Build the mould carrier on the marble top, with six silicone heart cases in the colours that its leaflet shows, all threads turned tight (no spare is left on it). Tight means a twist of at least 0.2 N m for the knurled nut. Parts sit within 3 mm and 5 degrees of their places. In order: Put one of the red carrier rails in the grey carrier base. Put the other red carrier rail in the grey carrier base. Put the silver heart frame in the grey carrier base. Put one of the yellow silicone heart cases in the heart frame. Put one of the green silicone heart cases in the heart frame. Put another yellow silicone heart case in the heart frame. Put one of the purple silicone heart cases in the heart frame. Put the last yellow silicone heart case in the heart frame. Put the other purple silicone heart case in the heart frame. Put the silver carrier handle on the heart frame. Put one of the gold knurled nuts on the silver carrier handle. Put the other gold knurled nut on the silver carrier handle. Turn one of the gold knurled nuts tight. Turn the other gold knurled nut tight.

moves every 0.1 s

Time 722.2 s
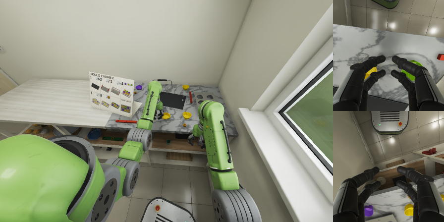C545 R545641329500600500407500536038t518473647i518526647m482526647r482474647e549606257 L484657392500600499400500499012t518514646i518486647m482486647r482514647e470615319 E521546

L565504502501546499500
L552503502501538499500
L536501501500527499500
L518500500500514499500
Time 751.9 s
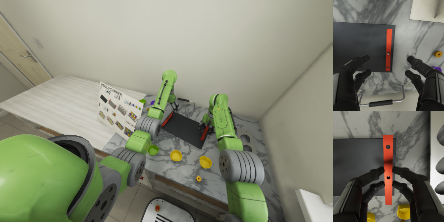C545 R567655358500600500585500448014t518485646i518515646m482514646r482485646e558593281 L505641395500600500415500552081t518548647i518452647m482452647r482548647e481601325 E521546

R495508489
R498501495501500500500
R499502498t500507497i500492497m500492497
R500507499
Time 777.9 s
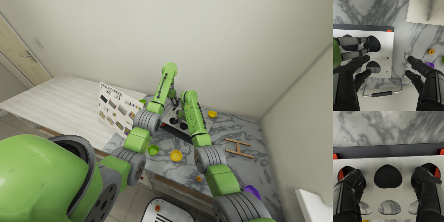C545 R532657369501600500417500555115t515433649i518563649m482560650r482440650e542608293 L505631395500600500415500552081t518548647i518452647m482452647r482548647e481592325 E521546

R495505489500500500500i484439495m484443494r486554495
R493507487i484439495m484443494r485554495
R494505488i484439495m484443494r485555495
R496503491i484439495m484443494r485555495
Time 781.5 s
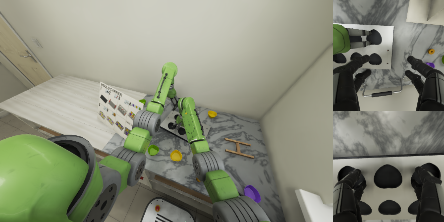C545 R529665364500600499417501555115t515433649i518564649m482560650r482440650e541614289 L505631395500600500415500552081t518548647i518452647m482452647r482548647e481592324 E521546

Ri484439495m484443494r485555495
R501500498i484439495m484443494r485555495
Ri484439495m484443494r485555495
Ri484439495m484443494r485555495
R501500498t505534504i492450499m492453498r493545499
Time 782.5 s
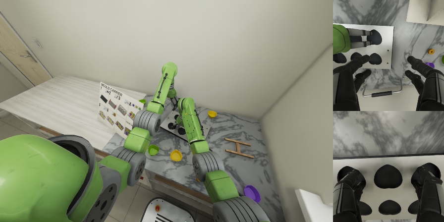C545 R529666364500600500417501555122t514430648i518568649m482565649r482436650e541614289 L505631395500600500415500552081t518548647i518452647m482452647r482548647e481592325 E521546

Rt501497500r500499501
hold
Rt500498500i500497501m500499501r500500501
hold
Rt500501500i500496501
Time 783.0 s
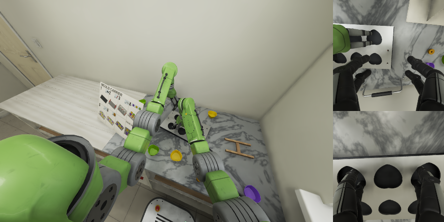C545 R529666364500600500417500555124t515427648i518567649m482566650r482435651e541614289 L505631395500600500415500552081t518548647i518452647m482452647r482548647e481592325 E521546

Rt500501500m500498501r500501500
hold
Ri500496501r500501500
Rm500497501r500501500
R501497498 L501497498t500497500i500503500m500503500r500497500
R501484497i500496501 L501488498t500491500i500508500m500508500r500492500
R500470494500502500500t503502499i500505498m500507497r500491497e500495502 L501476498t500488500i500512500m500512500r500488500e500477502
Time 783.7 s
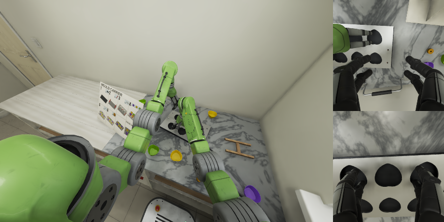C545 R529662364500600500417500556123t515427648i518566650m482565651r482435650e541614288 L506628395500600500415500552070t518543647i518456647m482456647r482543647e482591324 E521546

R495463480500512500500t503507498i500506497m500508496r500491496 L500464498t500490500i500512500m500512500r500488500
R490467463500524500500t503510499i500508497 L500458497t500490500i500512500m500512500r500488500
R485482446500536500500t501511499 L500461497t500496500i500504500m500504500r500497500
R482495436499544501500t500511500 L500470497t500489497i500515497m500515497r500485497
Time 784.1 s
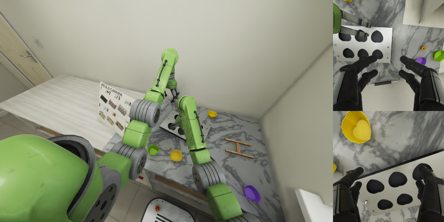C545 R524652348500600501443499582118t518439647i518574647m482573647r482427647e540617280 L505614395500600500415500552049t518532647i518468647m482468647r482532647e482577325 E521546

R481504431499547501500t500508500m500501500r500499500 L500484498t500497500i500502500m500502500r500498500
R482504434498545500500 Lt500497500i500503500m500504500r500497500
R486503446498537500500t500502500 Lt500485496i500520494m500520494r500480494
R490503460498527500500t500502500 Lt500499500i500501500m500501500r500499500
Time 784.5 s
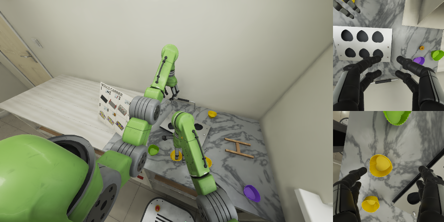C545 R518653325500600501497499600112t518446647i518574647m482574647r482426647e541619258 L505611395500600500415500552022t518520644i518482644m482482644r482518644e482574326 E521546

R494502478499515500500 Lr500503501
R498501491499506500500
Rt500501500
R500500499 Li500498501
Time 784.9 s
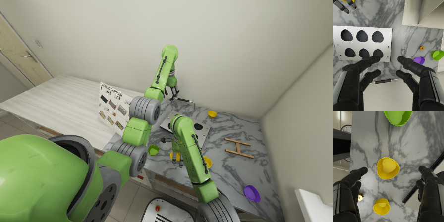C545 R517654321500600500506500600111t518447647i518574647m482574647r482426647e541620253 L505611395500600500415500552037t518527646i518474646m482474646r482526646e482574326 E521546

Rt500495501i500498501m500498501r500502501
Rt500503502i500479506m500479506r500521506
Rt500491500i500499500m500499500r500501500
Rt500498499i500498498m500498498r500502498
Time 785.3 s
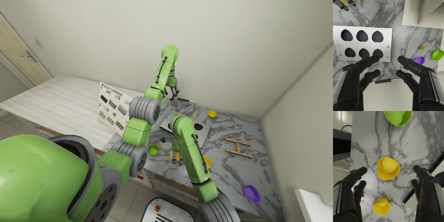C545 R517654321500600500506500600107t518443648i518565649m482565650r482435649e541619253 L505611395500600500415500552038t518527646i518473647m482474646r482526646e482574326 E521546

Rt500501498i500499496m500499496r500502496
Rt500505499i500493498m500493498r500507498
Rt500505500i500490499m500491499r500510499
Rt500505501i500489500m500489500r500511500
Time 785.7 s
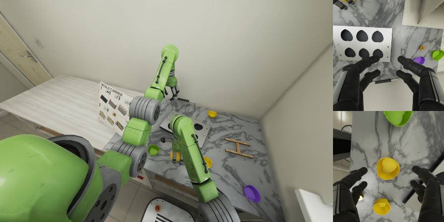C545 R517654321500600500506500600095t518447647i518558647m482558647r482442647e541619253 L505611395500600500415500552038t518527646i518473647m482474646r482526646e482574326 E521546

Rt500504500i500488500m500488500r500512500
Rt500503500i500488500m500488500r500511500
Rt500503500i500495500m500495500r500505500
Rt500505500i500496500m500496500r500504500
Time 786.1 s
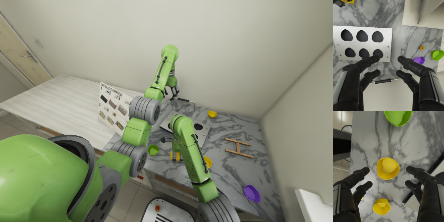C545 R517654321500600500506500600079t518452647i518547647m482547647r482453647e541619253 L505611395500600500415500552038t518527646i518473647m482474646r482526646e482574326 E521546

Rt500509500i500479498m500479498r500521498
Rt500496500i500499500m500499500r500501500
Rt500499500i500503500m500502500r500497500
R500505498500502500500t500500499i500508501r500492501
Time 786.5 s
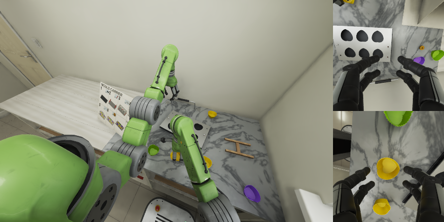C545 R517654321500600500506500600073t518453647i518542647m482542647r482457647e541619253 L505611395500600500415500552038t518527646i518473647m482474646r482526646e482574326 E521546

R498514497499505500500t500503500i500504500r500496500
R498519496499505500500t500501500r500499500
R499518497m500501500
R500516498
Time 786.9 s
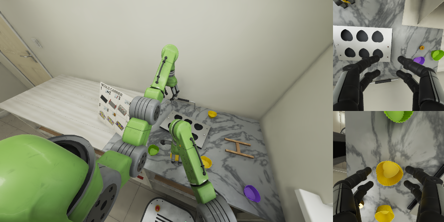C545 R516661320500600499511501599073t518456647i518545647m482544647r482456647e541625253 L505611395500600500415500552038t518527646i518473647m482474646r482526646e482574326 E521546

R500515499
R500511499
hold
hold
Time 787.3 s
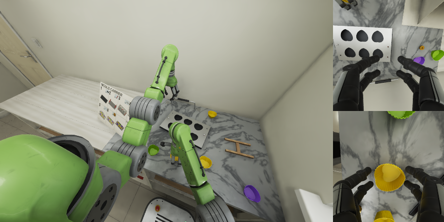C545 R516665320500600499511501599073t518456647i518545647m482544647r482456647e541628253 L505611395500600500415500552038t518527646i518473647m482474646r482526646e482574326 E521546

hold
R501499499500501500500t500504500i500496500m500496500r500504500
Rt500509500i500491500m500490500r500509500
Rt500502500i500497500m500496500r500503500
R500500499t500501500
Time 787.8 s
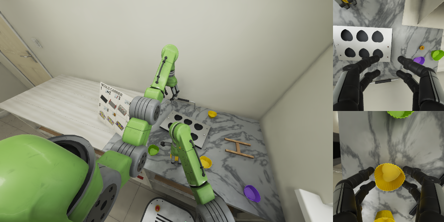C545 R516665320500600499512501599063t518461647i518539647m482538647r482461647e541628253 L505611395500600500415500552038t518527646i518473647m482474646r482526646e482574326 E521546

Rt500504500i500496500m500497500r500504500
Rt500505500m500495500
Rt500505500i500495500r500505500
hold
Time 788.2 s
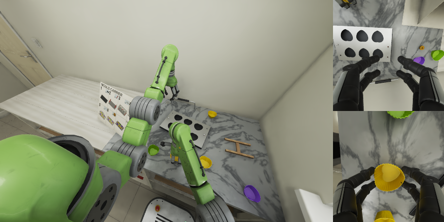C545 R516665320500600499512501599055t518465647i518536647m482535647r482465647e541628253 L505611395500600500415500552038t518527646i518473647m482474646r482526646e482574326 E521546

Rt500503499i500497499m500497499r500503499
Rt500503499i500496499m500496499r500504499
hold
Rt500502500i500497500m500497500r500503500
Rt500502500m500497500
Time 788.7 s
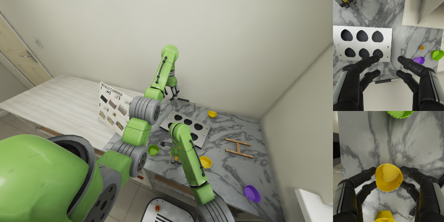C545 R516665320500600499512501599050t518467646i518533646m482532646r482467646e541628253 L505611395500600500415500552038t518527646i518473647m482474646r482526646e482574326 E521546

hold
R500495499
R501482499500499500500
R502468502500495500500
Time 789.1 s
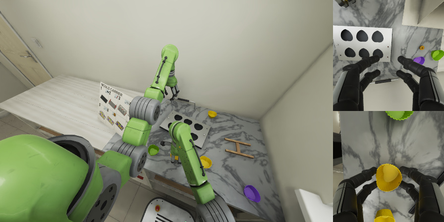C545 R516663320500600499512501599047t518469646i518532646m482531646r482469646e541626253 L505611395500600500415500552038t518527646i518473647m482474646r482526646e482574326 E521546

R503460509500484501500
R505462517500471500500
R508476523500458500500
R510491528501451500500
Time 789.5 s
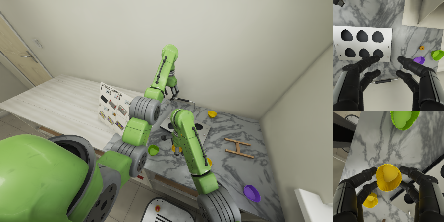C545 R517649326500600499483501599047t518469646i518531646m482531646r482469646e540613259 L505611395500600500415500552038t518527646i518473647m482474646r482526646e482574326 E521546

R510500530501447501500
R510502529501447501500t500499500i500501500m500501500r500499500
R510503529501446500500t500500501i500500501m500500501r500501500
R510503529501446500500t500499500i500501500m500501500r500499500
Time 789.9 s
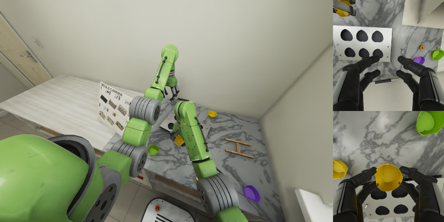C545 R522650339500600499415501553048t518468646i518532646m482531646r482468646e540608268 L505611395500600500415500552038t518527646i518473647m482474646r482526646e482574326 E521546

R510503529502446500500t500499500m500501500
R510502529502447501500t500501500i500499500m500499500r500501500
R510502530502447501500t500499500i500499500m500501500r500500501
R510502530501447500500t500501500m500498500r500501500
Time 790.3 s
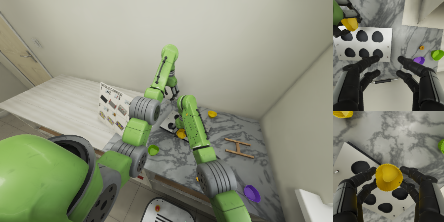C545 R526651352500600499402499481048t518468646i518532647m482532647r482468647e541602278 L505611395500600500415500552038t518527646i518473647m482474646r482526646e482574326 E521546

R510503529501447500500t500501500e502480525 Le501501502
R509503526502451500500e502486523
R507502521502461501500m500499500e502493517
R505501513502473500500e502497513
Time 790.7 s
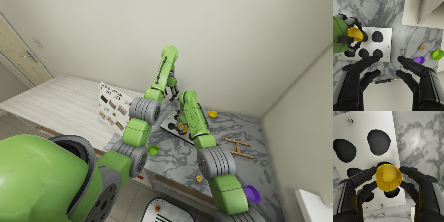C545 R529652362500600499431499427048t518469646i518532647m482531647r482468646e542596287 L505612395500600500415500552038t518527646i518473647m482474646r482526646e482575325 E521546

R503499506501486500500e501497506
R501499501e501500502
R500500499501500500500
hold
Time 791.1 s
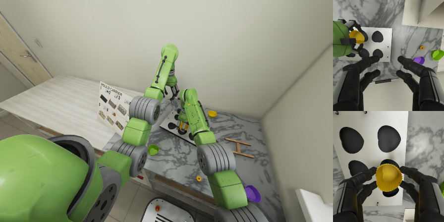C545 R530652365500600500445500416047t518469646i518532647m482531647r482468646e542594288 L505610395500600500415500552038t518527646i518473647m482474646r482526646e482573325 E521546

hold
Rt500499500m500501500r500499500
Rt500501500m500499500r500501500
R501500497t500499500m500501500r500499500
Rt500501500m500499500r500501500
hold
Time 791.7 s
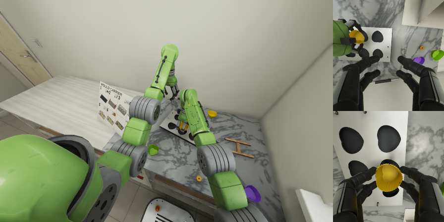C545 R530652365500600500445500416048t518468646i518532647m482532647r482468646e542595288 L505610395500600500415500552038t518527646i518473647m482474646r482526646e482573325 E521546

hold
R499511498499499500500
R498522498499499499500
R498527497
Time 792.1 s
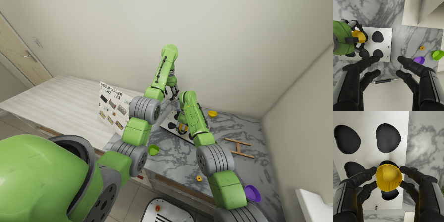C545 R529656364500600499446499416047t518469646i518532647m482531647r482468646e541597288 L505610395500600500415500552038t518527646i518473647m482474646r482526646e482574326 E521546

R499522498
R500514498t500497500i500503500m500503500r500497500
Rt500490500i500509500m500510500r500491500
Rt500486500i500513500m500514500r500486500
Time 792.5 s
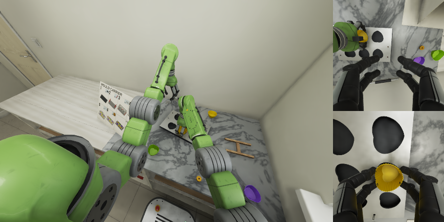C545 R529662365501600499446500416054t518465647i518535647m482533646r482466646e541600288 L505610395500600500415500552038t518527646i518473647m482474646r482526646e482574326 E521546

Ri500512500m500514500r500487500
Rt500494500i500509500m500512500r500489500
Ri500507500m500509500r500492500
Rm500507500r500494500
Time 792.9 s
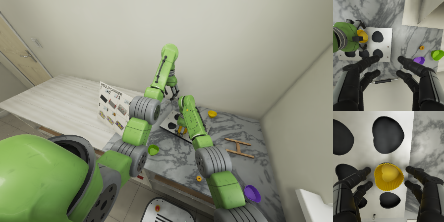C545 R529662365501600499446500416076t518454647i518547647m482547646r482454646e541600288 L505611395500600500415500552038t518527646i518473647m482474646r482526646e482574326 E521546

Ri500502500m500502500
Ri500498500m500497500
hold
Rr500498501
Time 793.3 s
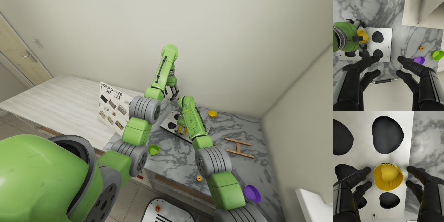C545 R529662365501600500446500416077t518454647i518547647m482548646r482452646e541600288 L505610395500600500415500552038t518527646i518473647m482474646r482526646e482574326 E521546

hold
R501498498t500497500i500502500m500501500r500496501 L500497499501500500500
R500486498m500502500 L494486502506498498500
R497473497t500502500i500498500m500498500r500502500 L486473507512495497500
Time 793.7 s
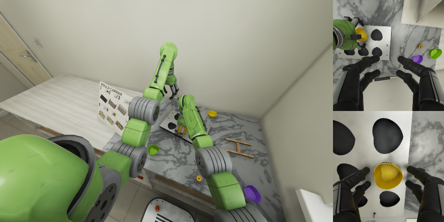C545 R529659364501600500446500416080t518452647i518548647m482548646r482449647e541599288 L504607396502600506414499551038t518527646i518473647m482474646r482526646e481574325 E521546

R483468487500498500500t500505500i500492500m500492500r500508500 L474461510517492495500e484503492
R467475474500496500500t500518498i500474497m500474497r500527497e494494494 L462456511519489494500e478499489
R453487464500495500500t500501500i500499500m500499500r500501500 L448464509515487495500e473498490
R447497459500494500500r500496500 L438478506509486498500
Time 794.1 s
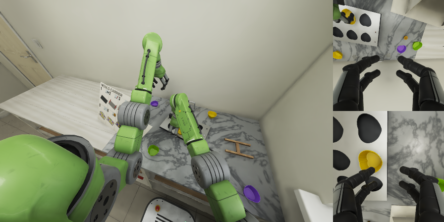C545 R515653354501600501451501413059t518461646i518536646m482535646r482462647e536599282 L487594402506596528407495535038t518527646i518473647m482474646r482526646e472576321 E521546

R445503458499494500500 L433491503504486500500
R445504459499494501500 L433497502502486500500
R446503460499494501500 L433499502501486500500
R449502461500494501500m500501500 L433498501501486501500
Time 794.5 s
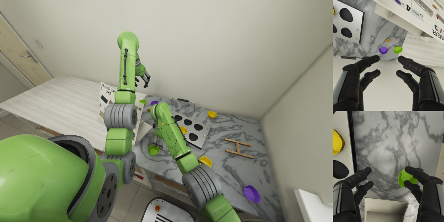C545 R492654338500600500458500409072t518456647i518544647m482544646r482456647e529603271 L459593404500595532401495516038t518527646i518473647m482474646r482526646e461576319 E521546

R458502466500495501500 L432498499501486501500
R470501475499496501500 L432497499501487501500
R485500487 L433497500501487501500
R495500495 L437499501502487501500e472502508
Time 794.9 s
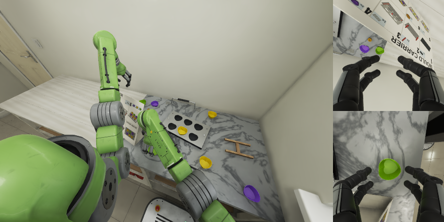C545 R482654330500600500462500407072t518456647i518544647m482544646r482456647e524605267 L431592405494595532400495497038t518527646i518473647m482474646r482526646e449575321 E521546

L448499500502489501500
R501500499500500500500 L463499499502492501500
L481497498
hold
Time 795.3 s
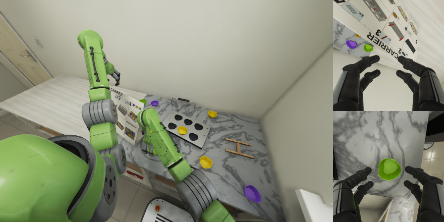C545 R482654330500600500462500407072t518456647i518544647m482544646r482456647e524605267 L417591405491594533401494488038t518527646i518473647m482474646r482526646e442574322 E521546

hold
hold
R501499499 L501499499
hold
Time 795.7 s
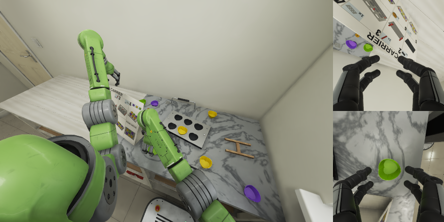C545 R482653330500600500462500407072t518456647i518544647m482544646r482456647e524605267 L417591405490594533401494488038t518527646i518473647m482474646r482526646e442574322 E521546

R500504499500503500500e500497500
R500512498500508500500
R500518498501510500500
R501520498501508500500
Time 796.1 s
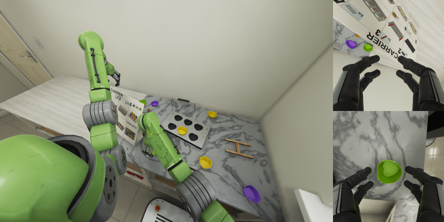C545 R482660330500600500453500412072t518456647i518544647m482544646r482456647e524607266 L417592405490594533401494488038t518527646i518473647m482474646r482526646e442575322 E521546

R501517499
R501516499
R500512499
R500506498
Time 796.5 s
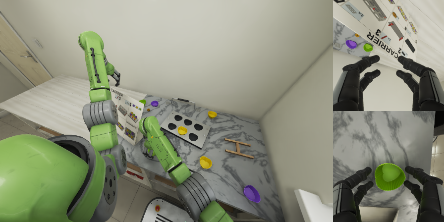C545 R482666330500600500452500413072t518456647i518544647m482544646r482456647e524611266 L417592405490594533401494488038t518527646i518473647m482474646r482526646e442575322 E521546

hold
hold
Rt500506500i500494500m500494500r500505500
Rt500511500i500489500m500490500r500511500
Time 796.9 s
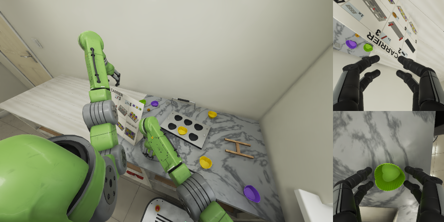C545 R481666330500600500452500412067t518459647i518541647m482541646r482458647e525611266 L417592405490594533401494488038t518527646i518473647m482474646r482526646e442575322 E521546

Rt500503500i500496500m500496500r500504500
Rt500501500i500499500m500499500r500501500
Rt500503500i500497500m500496500r500504500
Rt500504500i500495500
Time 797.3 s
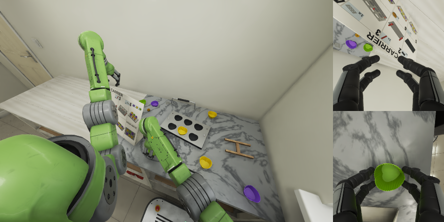C545 R481666330500600500452500412059t518463647i518537647m482537646r482462647e525611266 L417592405490594533401494488038t518527646i518473647m482474646r482526646e442575322 E521546

hold
Rt500501500i500499500m500499500r500501500
Rt500503499i500497499m500497499r500503499
hold
Ri500496500m500497500r500504500
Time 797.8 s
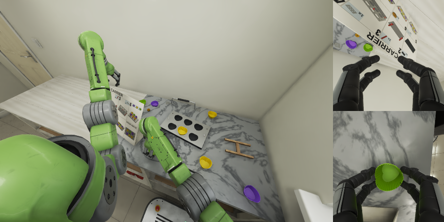C545 R481666330500600500452500412050t518467646i518533646m482533646r482467646e525611266 L417592405490594533401494488038t518527646i518473647m482474646r482526646e442575322 E521546

Rt500502500i500497500m500497500r500503500
Rt500502500
hold
hold
hold
